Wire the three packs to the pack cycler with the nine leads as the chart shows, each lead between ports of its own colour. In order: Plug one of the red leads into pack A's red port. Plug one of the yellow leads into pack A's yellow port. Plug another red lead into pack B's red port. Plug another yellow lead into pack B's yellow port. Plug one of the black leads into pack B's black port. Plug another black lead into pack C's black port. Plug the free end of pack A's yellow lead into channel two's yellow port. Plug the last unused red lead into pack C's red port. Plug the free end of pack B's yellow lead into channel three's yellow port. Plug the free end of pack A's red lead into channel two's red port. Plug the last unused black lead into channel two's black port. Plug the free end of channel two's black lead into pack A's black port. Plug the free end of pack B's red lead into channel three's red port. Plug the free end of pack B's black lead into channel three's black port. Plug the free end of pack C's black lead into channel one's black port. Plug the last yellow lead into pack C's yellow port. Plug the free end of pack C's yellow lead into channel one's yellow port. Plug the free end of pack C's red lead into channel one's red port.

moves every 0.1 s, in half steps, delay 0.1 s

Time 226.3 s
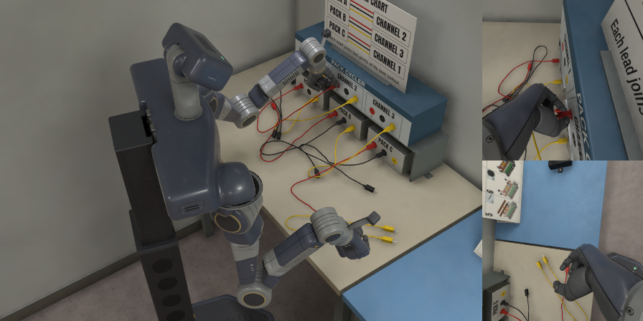C543 R563808502530544585534578448013t516527624i515567625m507543574r490540566l478539559e488825472 L563808670569572502557447438001t514464623i516441626m507455563r490457556l478458551e481798627

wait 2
Lt501478491
L497498495t500488496i502515495
L492498492t500499500i500501500
L490498492t500501500i500499500
Lt500502500i500498500
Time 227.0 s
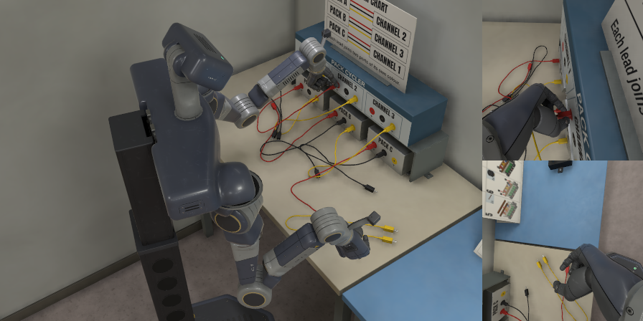C543 R563808502530544585534578448013t516527624i515567625m507543574r490540566l478539559e488825472 L562808670570572502557447438002t514465623i516441626m507455563r490457556l478458551e481798627

L495496495t500503499i500497499
Lt500507500i499493499m500500502r500501502l500501501
Lt500505501i499493499m500502504r500502504l501502503
Lt501504501i500496500m500502507r500501503l501502505
Lm500501504r500501506l500500504
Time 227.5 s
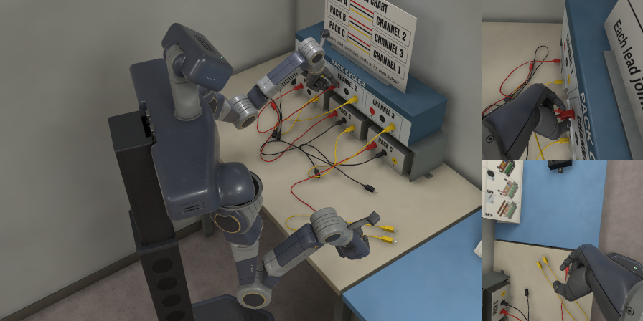C543 R563808502530544585534578448013t516527624i515567625m507543574r490540566l478539559e488825472 L562808670569572502557447438013t514472624i515432625m507456566r490459559l478460553e481799627

Li500501500m500502504l500500502
L495494497m500501504r500500504l500500502
L489488496r500500502
L479480499r500500502l500500502
L471472498500502500500m499499501
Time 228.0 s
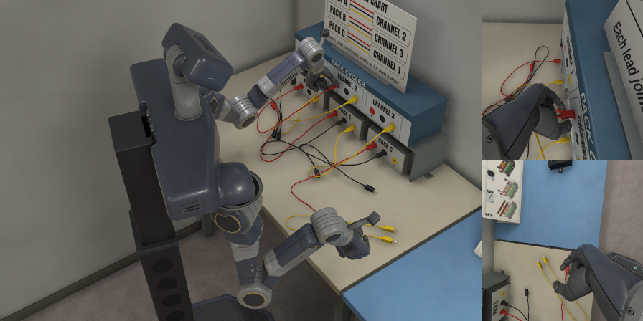C543 R563808502530544585534578448013t516527624i515567625m507543574r490540566l478539559e488825472 L561807669569572502557447438012t515473624i515432625m507458572r490459564l478460557e481799627

L465470498502514502500m499499501l501500501
L463474498507534503500l501500501
L465482498511552502500m500499501
L465488498515564501500m500499501l500501501e447510512
L465488498516570500500
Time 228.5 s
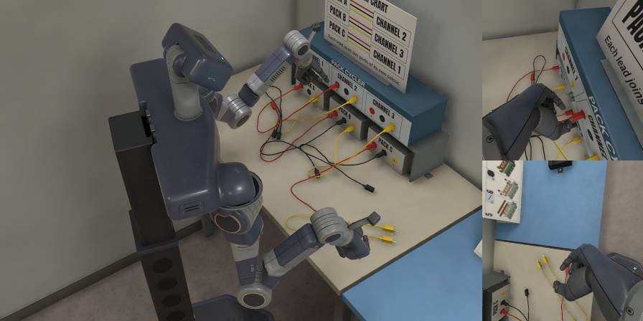C543 R563808502530544585534578448013t516527624i515567625m507543574r490540566l478539559e488825472 L552801669567573489541451423013t515473624i515432625m506457573r490459566l479460559e474800629

L464490496516574498500
L464492496516574496500
L460494495515574494500
L457496493515574494500
L455498494515574493500e463494510
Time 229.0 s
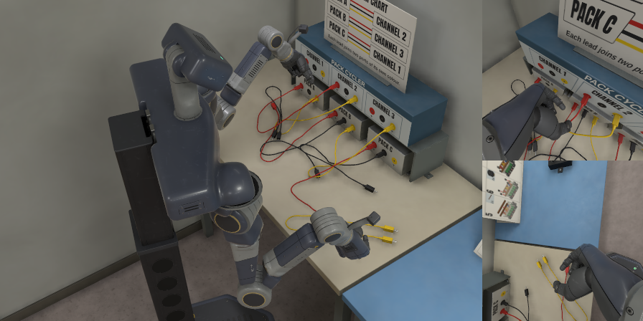C543 R563808502530544585534578448013t516527624i515567625m507543574r490540566l478539559e488825472 L541799667550576459480464409013t515473624i515432625m506457574r490459566l478461560e461802631

L455498494514574491500
L455498492511574487500
L457500491509574488500
L457504491509572488500
L457520489509572484500
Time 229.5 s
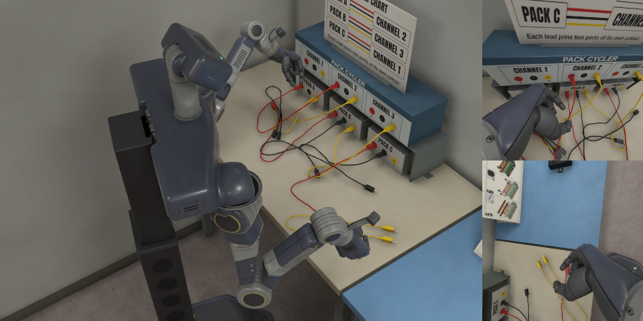C543 R563808502530544585535578448013t516527624i515567625m507543574r490540566l478539559e489825472 L529799665522578442421479442013t515473624i515432625m506457574r490459566l478461560e454799634

L459548489507574484500
L461570490505574485500
L463582490503572485500
L467582491501562485500
L475570491502544489500
